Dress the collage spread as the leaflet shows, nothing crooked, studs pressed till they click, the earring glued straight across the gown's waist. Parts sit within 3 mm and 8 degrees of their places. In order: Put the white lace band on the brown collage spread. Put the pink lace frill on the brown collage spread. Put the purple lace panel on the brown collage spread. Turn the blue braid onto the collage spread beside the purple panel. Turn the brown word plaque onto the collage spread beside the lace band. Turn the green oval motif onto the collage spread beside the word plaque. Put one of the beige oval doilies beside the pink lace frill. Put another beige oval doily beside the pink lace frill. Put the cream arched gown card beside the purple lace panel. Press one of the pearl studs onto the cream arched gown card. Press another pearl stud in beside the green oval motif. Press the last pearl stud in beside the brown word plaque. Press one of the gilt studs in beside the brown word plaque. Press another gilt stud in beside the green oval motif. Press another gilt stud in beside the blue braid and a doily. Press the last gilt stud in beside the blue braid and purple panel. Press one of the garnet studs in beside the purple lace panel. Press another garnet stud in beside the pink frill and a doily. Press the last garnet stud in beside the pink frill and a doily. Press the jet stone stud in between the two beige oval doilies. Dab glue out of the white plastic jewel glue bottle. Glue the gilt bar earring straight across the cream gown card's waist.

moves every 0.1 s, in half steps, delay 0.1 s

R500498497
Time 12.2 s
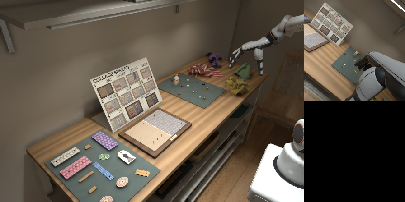C533 R636629538500600500419500558136t521485675i530648677m506649678r482650673l460647646e650541423

B501504499
B503514496
B506527493
B510540490
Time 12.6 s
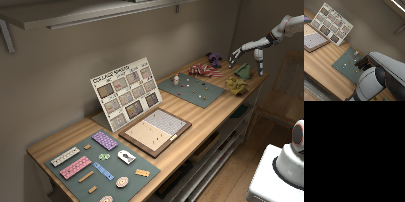C533 R635629535500600500419500559136t521485675i530648677m506649678r482650673l460647646e649541422

B512550488
B513556486
B514559485
B515559484
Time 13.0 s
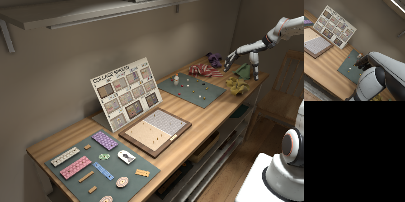C533 R624628523500600500421500562136t521485675i530648677m506649678r482650673l460647646e634541408

B514555485
B511546488
B509538490
B506526493
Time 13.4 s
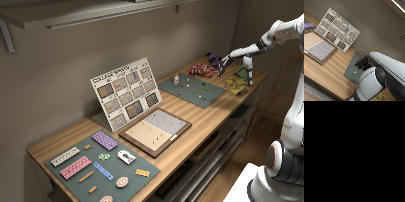C533 R610628508500600500424500565136t521484675i530648677m506649678r482650673l460647646e617541394

R502500501 B502512497
hold
hold
hold
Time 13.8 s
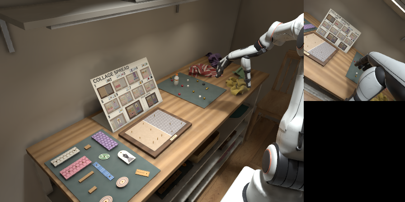C533 R608629505500600500425500566136t521484675i530648677m506649678r482650673l460647646e612541390

hold
hold
R499504497
R499516497e500518500
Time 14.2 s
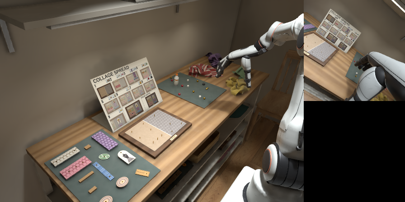C533 R608629505500600500425500566136t521484675i530648677m506649678r482650673l460647646e612541390

R498530499e500536500
R498542499e500544500
R499550497e501542503
R501548498e502540501
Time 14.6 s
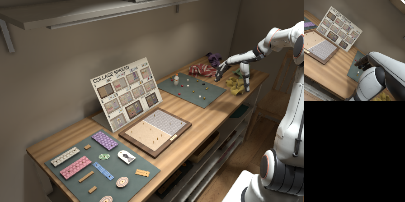C533 R608635505500600500425500566136t521484675i530648677m506649678r482650673l460647646e612547390

R501540498e500540500
R499540497e500540500
R499536497e500540500
R498538499e500540500
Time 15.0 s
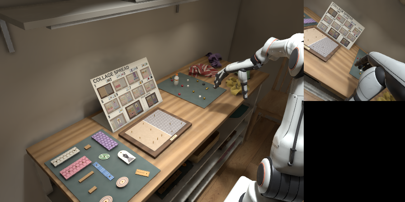C533 R608645505500600500425500566136t521484675i530648677m506649678r482650673l460647646e612556390

R498536499e500540500
R498540499e500540500
R501536498e500540500
R499536497e500540500
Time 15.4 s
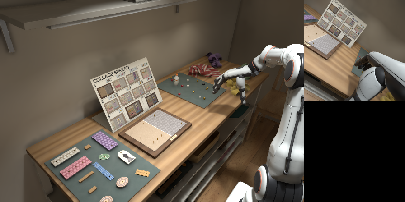C533 R608655505500600500425500566136t521484675i530648677m506649678r482650673l460647646e612565390

R499530497e499540497
R498516499e499528497
hold
hold
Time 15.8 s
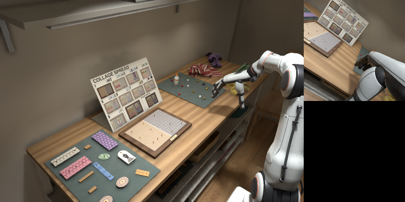C533 R608660505500600500425500566136t521484675i530648677m506649678r482650673l460647646e612573390

hold
hold
hold
Rm500498500
Ri497500500m500479499r500489502l500498501
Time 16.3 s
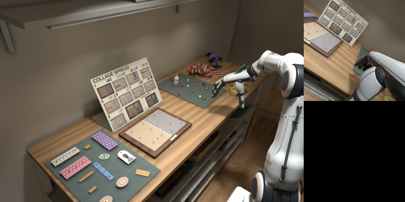C533 R608660505500600500425500566136t521484675i530648677m506649678r482650673l460647646e612573390

Ri494500500m500442482r500447494l502472509
Ri493500499m502423449r502412457l508428497
Ri494500499m503438433r503424428l510412459
Rm503471448r502463436l506441434
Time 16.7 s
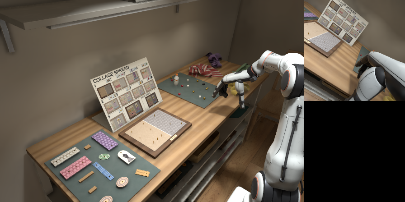C533 R608660505500600500425500566107t521484675i523648676m507577644r484575650l465594652e612573390

Ri499500500r501493467l502479446
Rm500499493l500500475
Rm500500498r501500497l502500496
Rt500501501i500493502r501501494l501501496
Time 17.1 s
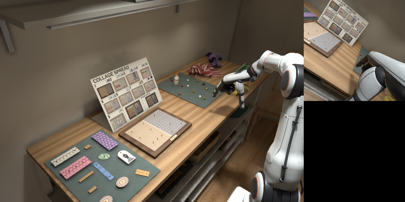C533 R608660505500600500425500566099t521484675i521648676m509562607r485556600l469554589e612573390

R484500492t500507502i500486502
R463502483t500511501i500483501l500501497
R439504476t500515501i500487500
R420506468t500511500i500489500
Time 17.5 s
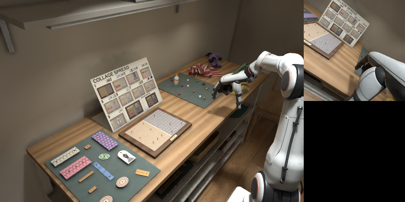C533 R605661503500600500425500566086t521490677i522634678m509562606r486557595l470555585e611572388

R409506463t500510499i500488500
R403508461499500502500t500511500i500487500
R401508460t500512500i500488497
R401508460t500512500i500488488
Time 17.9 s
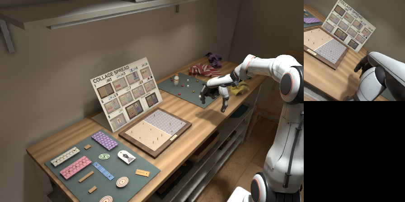C533 R586663496500600499425500566064t521506676i522619678m509562606r486557595l470555585e606570380

R401506460t500511499i501488481
R400508462t500510496i502489483
R400508462498500503500t500509490i501496491
R401508460t501511482i501496497
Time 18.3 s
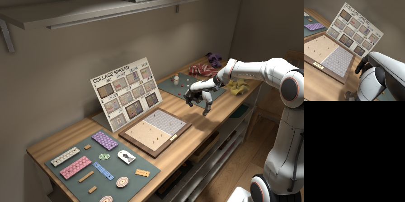C533 R561665487500600499425501566038t522522674i523601658m509562606r486557595l470555585e602568373

R401508460t501509482
R399508461t501507488
R400508462
R403508461499498504500
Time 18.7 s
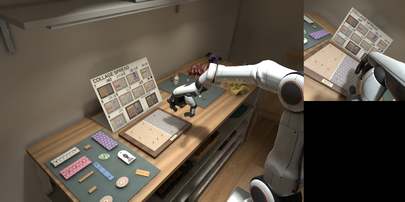C533 R539667478500600498425501566026t523533655i524598657m509562606r486557595l470555585e600568370

R403508461t501501500
R402508463t500497502i500499500
R402508463t500500501i501497499m500500498r500500498l500500499
R402508463t500502499i500499499m500500499r500500499l501500500
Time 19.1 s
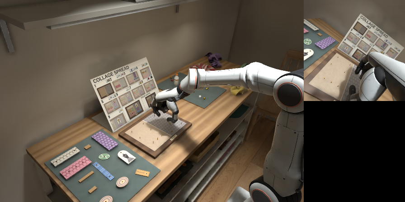C533 R518669470499600497425501566026t523533656i524598657m509562606r486557594l470555585e597568371

R400510462499500504500
R400508462i499501500m500500501
R400508462
R400508462
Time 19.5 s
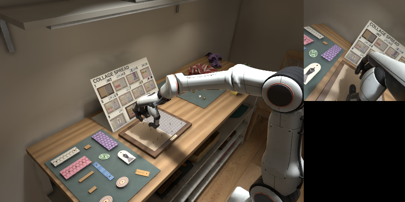C533 R499671462498600497425501566023t524535655i524597656m509562605r486557594l470555585e591569374

R401508460498500503500
R403508461
R404508464
R402508463
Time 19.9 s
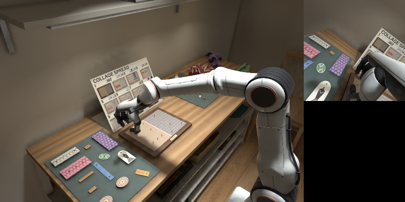C533 R474673453497600495425501566023t524536654i524597656m509562605r486557594l470555585e581572378

R402508463
R402508463499500504500
R402508463
R405508462
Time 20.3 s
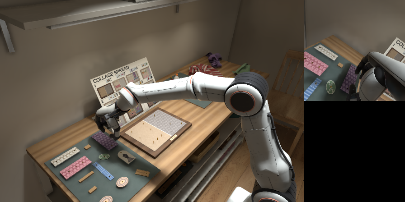C533 R452676444497600495425501566023t524536654i524597656m509562605r486557594l470555585e569577381

R410508466
R421506471
R438504478499500504500
R458502484
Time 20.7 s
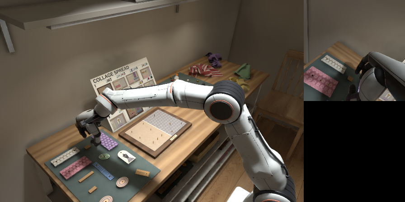C533 R435677438497600495425501566023t524536654i524597656m509562605r486557594l470555585e556585382

R480500494
R494498498
hold
hold
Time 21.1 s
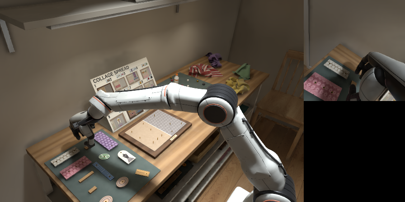C533 R428678435495600495425500566023t524536654i524597656m509562605r486557594l470555585e552588382

hold
hold
R505496503
hold
R504496501
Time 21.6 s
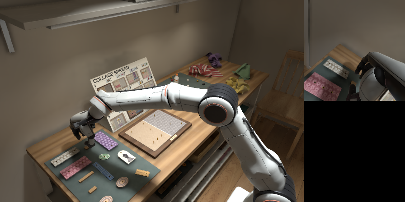C533 R428678436495600495425500566023t524536654i524597656m509562605r486557594l470555585e552587382

hold
hold
R487502494
R472508488
R455516481
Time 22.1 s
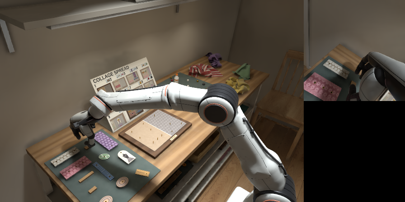C533 R428678435495600495425500566023t524536654i524597656m509562605r486557594l470555585e551588382

R445516478
R440518474
R444520476
R459522482
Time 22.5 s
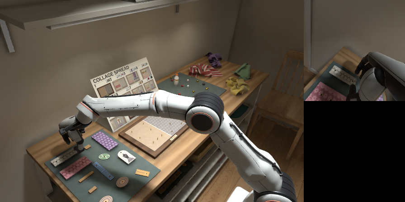C533 R417681431496600494425501566023t524536654i524597656m509562605r486557594l470555585e542596382

R478520490
R492512497499500504500
hold
hold
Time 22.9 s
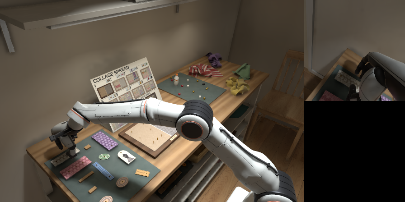C533 R409686428496600494425500566023t524536654i524597656m509562605r486557594l470555585e537602382

hold
R503514499
R501528498
R501532498
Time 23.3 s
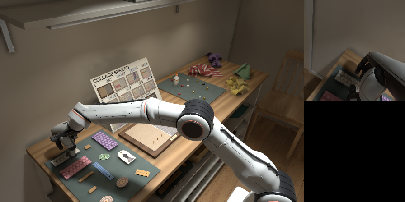C533 R409688428494600494425499566023t524536654i524597656m509562605r486557594l470555585e537602382

R502518501500500500500
R504508501
hold
hold
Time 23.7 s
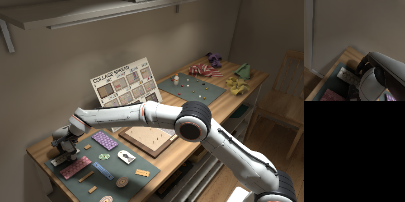C533 R409693427495600494425500566023t524536654i524597656m509562605r486557594l470555585e536603382

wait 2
Rt500503500i500498500
R500496500t501505500i501495500
hold
Ri500495500
Rt500498500i500499500
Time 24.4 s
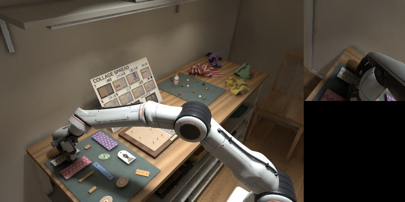C533 R409693427495600494425500566018t524539655i524594656m509562605r486557594l470555585e536603382

Rt500501499i500497499m500500498r500500498l500500498
Rt500503498i501496498m500499495r500500496l500500496
Rt500504499i501495498r500500496l501500496
Rt500505499m500500495r500500496l501501496
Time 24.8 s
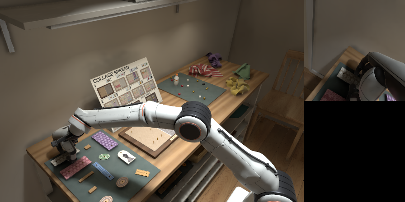C533 R409693427495600494425500566018t524538654i524593656m509562603r486557592l470555583e536603382

Rm500500495r500500496l501501496
Rr500500496
Rm500500496r500501496l500501497
Rm500500496r499501496l500501497
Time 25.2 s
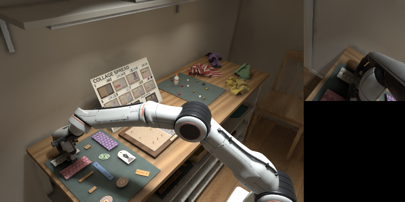C533 R409693427495600494425500566018t524538655i525593656m509561596r487557586l470556577e536603382

R504494501m500500496r499501496l500501497
R506474502t501506498i501494498m500501496r499501496l500501497
R512454508
R535446523m500502498r500502498l500501498
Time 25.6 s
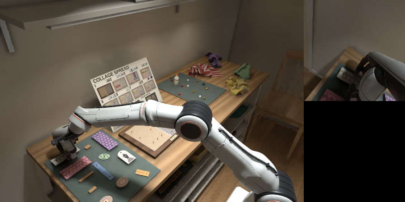C533 R409691428495600494425500566018t524538655i525593656m509561592r486558582l470558574e536602382

R562454540m500502498r500502499l500501499
R581470552
R590488556t500507498r499502499
R593498558
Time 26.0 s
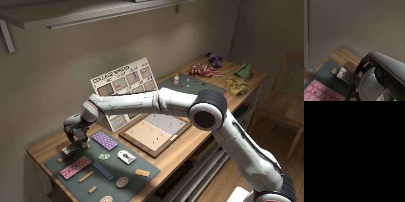C533 R423682437494600494425499566019t525538655i525593656m509564589r486560580l469559572e546593383

R593498558
R595498556499498497500
R593498558
R593498558
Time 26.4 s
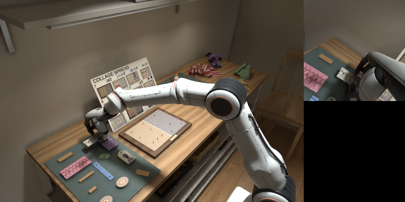C533 R443682449494600494424499565019t524539655i525593656m509564589r485561580l469559572e558585386

R593498558
R593498558
R593498558498500496500
R595498559
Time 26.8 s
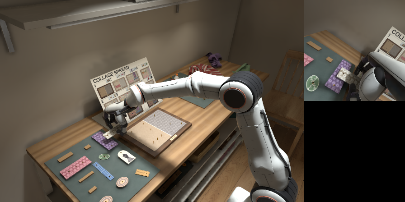C533 R463682462495600494424500565019t524539655i525593657m509564589r485561580l469559572e568580388

R592498557
R588500555
R579508548
R554520531
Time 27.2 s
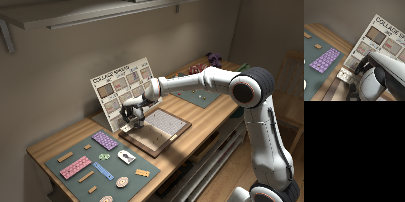C533 R482682475495600493424501565019t524539655i525593657m509564589r485561580l469559572e576577390

R528530516
R509522504501498498500
R504506501
hold
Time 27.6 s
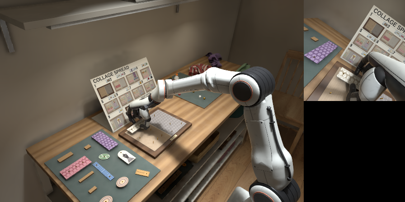C533 R488687478496600493423501564019t524539655i525593657m509564589r485561580l469559572e577578393

hold
hold
hold
R499500497
hold
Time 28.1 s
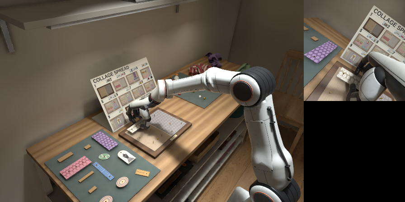C533 R488687478496600494423501564019t524539655i525593657m509564589r485561580l469559572e577578393

hold
R501498498
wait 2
R501500498499500502500
R501502498498500503500
R503504499
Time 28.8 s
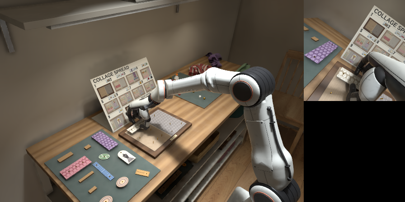C533 R487687478496600494423501564019t524539655i525593657m509564589r485561580l469559572e577578393

R503506499
hold
R501504498
hold
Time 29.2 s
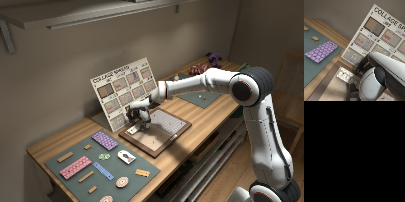C533 R488689478495600493423501564019t524539655i525593657m509564589r485561580l469559572e577578393

hold
hold
R503500499
R503504499499500502500
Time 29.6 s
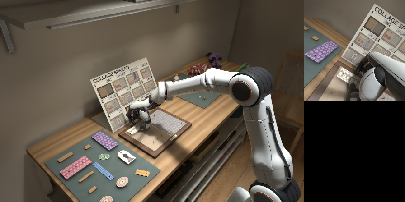C533 R488689478495600493423501564019t524539655i525593657m509564589r485561580l469559572e577578394

R503506499
R501506498
hold
hold
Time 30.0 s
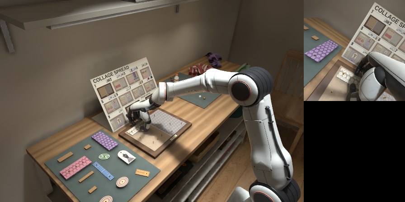C533 R488691478494600492423501564019t524539655i525593657m509564589r485561580l469559572e577579394

hold
Rt500503499i500497499
Rt500499500i500499500
Ri500501500
R502498501t500498500i500502500
Rt500497500i500503500
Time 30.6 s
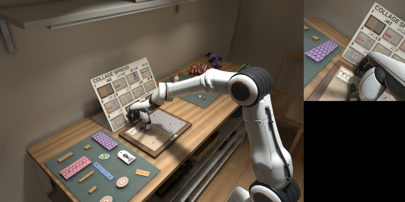C533 R488691478494600492423501564019t524538655i524593657m509564589r485561580l469559572e577579394

Ri500504500m500499505r500498503l500499502
R501498498m500499508r500497509l501497508
Rm500499508r500499507l501498505
Ri499500500m500500509r500499504l502497505
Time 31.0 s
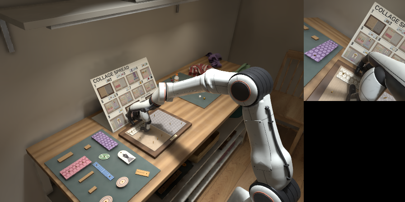C533 R488691478494600492423501564024t524535655i524598657m509563595r486558585l469557577e577579394

Rm500499508r500500503l501498504
Rm500499507
Rr500500503
Rr500500503l501500502
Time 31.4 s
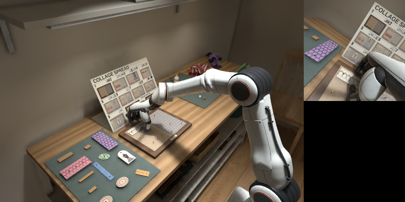C533 R488691478494600492423501564023t524535655i524598657m509562604r486558590l470554582e577579394

Rr500500503l501501502
Rr500500503
R499488497t499495502i499505502l500501501
R497468493t498495503i499506503r500499501
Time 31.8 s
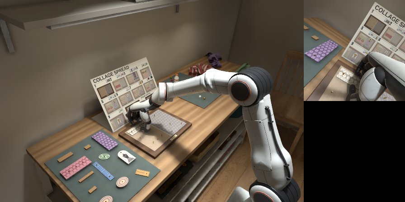C533 R488691478494600492423501564023t524535655i524598657m509562605r486558593l470555584e577579394

R483458479499500502500t498495503i499505503
R460466456t499498502
R442482439
R433492428500502500500
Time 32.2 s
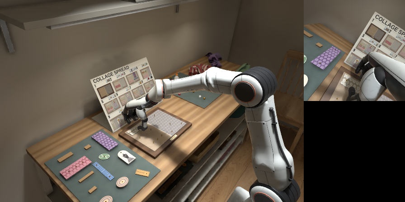C533 R483684473493599491423501564032t522530658i522604660m509562605r486557594l470555584e577577391

R432498425
R430498424499500502500
R429498426
R431500427499500502500
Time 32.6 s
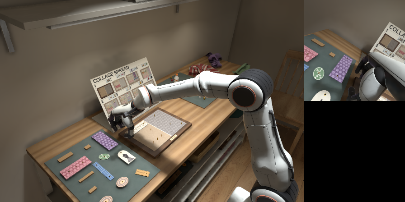C533 R466683455493599491424501565032t522530658i522604660m509562605r486557594l470555584e573577385

R432500425498500503500
R430498424
R431496427
R430498424499502502500
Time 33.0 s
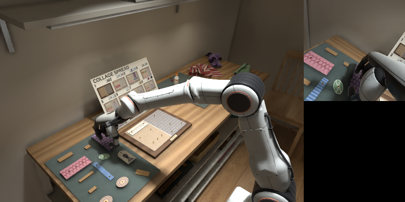C533 R450683439492599490424500565032t522530658i522604660m509562605r486557594l470555584e567578382

R431500427
R431498427498500503500
R434498429
R439498433
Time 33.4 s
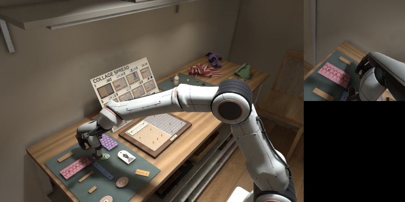C533 R437684425492599490425501566032t522530658i522604660m509562605r486557594l470555584e559581378

R450504445
R469512464501500503500
R483514482
R496506492
